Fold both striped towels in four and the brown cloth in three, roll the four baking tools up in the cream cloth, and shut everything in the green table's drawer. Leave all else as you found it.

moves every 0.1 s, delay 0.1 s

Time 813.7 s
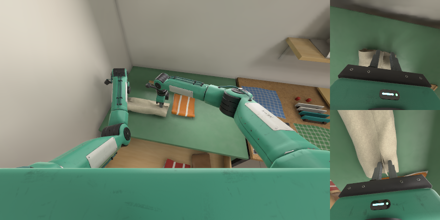C555 R497675381496600501520500598018e573599326 L434676394490599495519507598030e452628304 E500555

hold
hold
hold
hold
R501499499500500500497 L500499499500500500497
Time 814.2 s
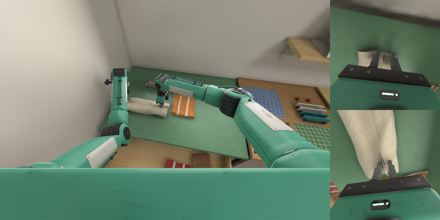C555 R497675381496600501520500598018e573599326 L434676394491599495519507598030e451628304 E500555

hold
R500499499500500500497 L500499499500500500497
hold
R500499499500500500497 L501499499500500500497
hold
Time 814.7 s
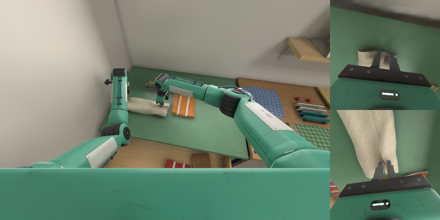C555 R497675381496600501520500598013e573599326 L434676394491599494519507598024e451628304 E500555

R501499499500500500497 L500498499500500500497
L500498499
L500499499500500500497
hold
L500499499500500500497
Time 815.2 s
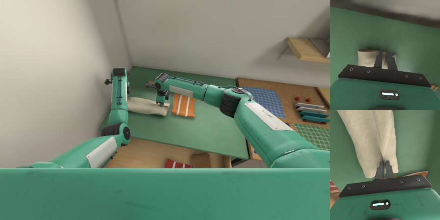C555 R497675381496600501520500598006e573599326 L434676394491599494519507598015e451628305 E500555

hold
L500498499500500500497
hold
L501499499501500500497
hold
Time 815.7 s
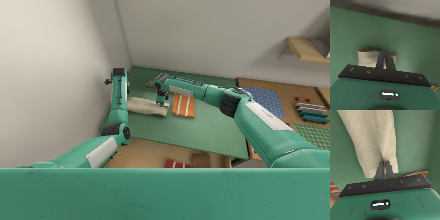C555 R497675381496600501520500598006e573599326 L434676395491599494519507598000e451628305 E500555

hold
R500500498 L500499498
R500500497 L500499497
R500499497 L500499497
R500499497 L500499497
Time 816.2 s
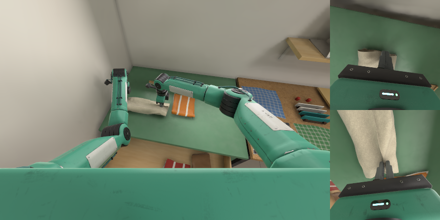C555 R497675380496600501520500598006e573599326 L434676394491599495519507598000e452629304 E500555

R500499497 L500499497
R500499497 L500499497
R500499497500500500497 L500498497
R500499497 L500498497
R500499497 L500499497
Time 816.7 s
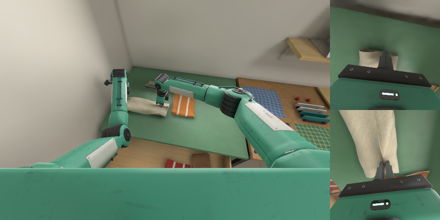C555 R497675379496600501520500598003e574599326 L433676393491599495519507598000e452629303 E500555

L500499497
L500499497
L500499497
R500500499500500499507 L500499497
hold
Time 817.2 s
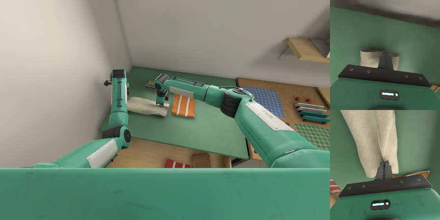C555 R497674379496600501520500598003e574599326 L433676392491599495519507598000e452630302 E500555

R500500499500500500507 L500499498
hold
R501500499
L500499499
hold
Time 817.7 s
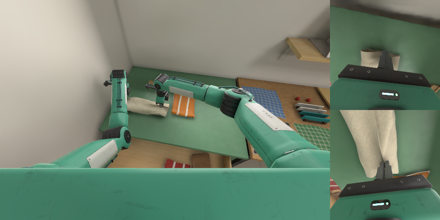C555 R497675379496600500520500598003e574599326 L433676392491599495519507598000e452630302 E500555

hold
hold
hold
hold
hold
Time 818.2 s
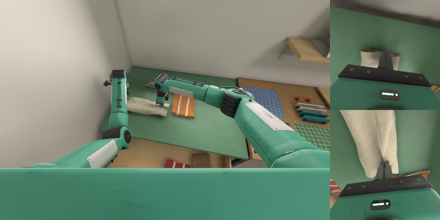C555 R497675379496600500520500598003e574599326 L433676392491599495519507598000e452630302 E500555

R500498499500500500507 L500497499500500501536
R500496498 L501495499
R500493497501500500507 L501493500
R500491496 L501492501
R500488495 L501490501
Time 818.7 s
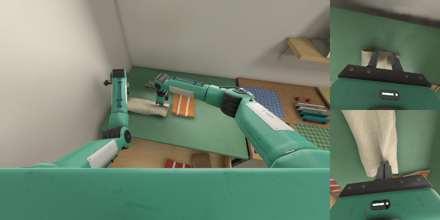C555 R497673378496600501520500598003e574599326 L433675392490599495519507598036e452630302 E500555

R500487494 L502488501
R500488495 L502489500
R499490496 L501490500
R499492496 L501493500
R500493497500500499500 L501494500
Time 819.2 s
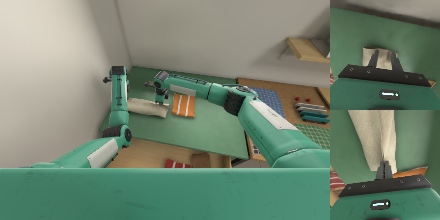C555 R496668377496600501520500598003e577597327 L434670393490599495519507598036e453629303 E500555

hold
R500498499 L500498499
hold
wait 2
R500498498
R499498497
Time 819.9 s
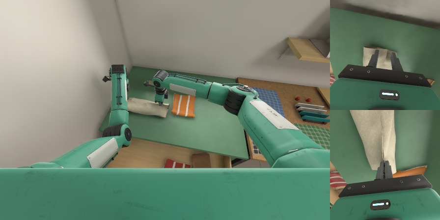C555 R496666376497600501520499598003e577596327 L434668393490599495519507598036e453629304 E500555

R499497496
R499497495
R499496494
R498495493499500501500
R498495494
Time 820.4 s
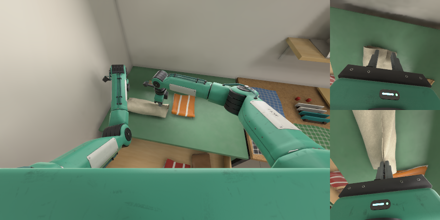C555 R496665374497600501520499598003e577596327 L434668393490599495519507598036e453629304 E500555

R498496494
hold
R499498497
hold
R500498498
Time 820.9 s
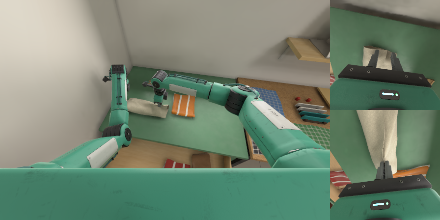C555 R495664372496600500520500598003e578596327 L434668393490599495519507598036e453629304 E500555

hold
hold
R500500499
R500501498
R500502498
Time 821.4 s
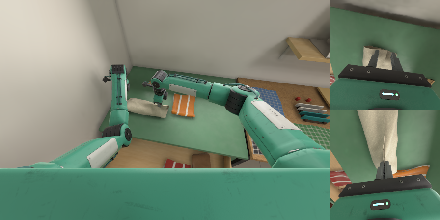C555 R495664372496600500520501598003e578596327 L434668393490599495519507598036e453629304 E500555

R501503497
R501504497
R500505497501500500500e498500500
R500505497
R500504497
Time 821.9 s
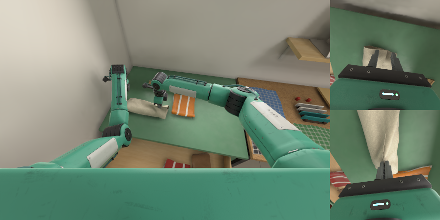C555 R494667371496600501520500598003e578597326 L434669393490599495519507598036e453629304 E500555

R500503497
R500501498
hold
hold
R500500499500500500515
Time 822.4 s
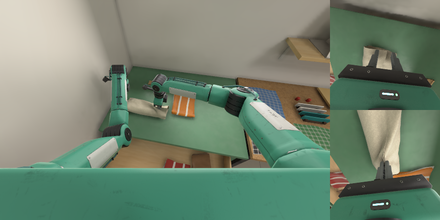C555 R494668371496600501520500598003e578597326 L434669393490599495519507598036e453629304 E500555

hold
hold
hold
hold
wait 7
R500498502
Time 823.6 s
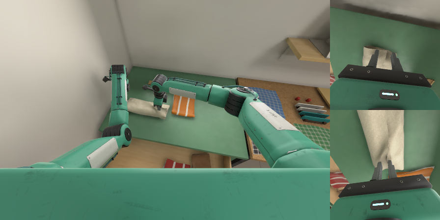C555 R494668371496600501520500598018e578598326 L434669393490599495519507598036e453629304 E500555

R499498505500500499500
R498499505
R498502504
R499504502
R500505500
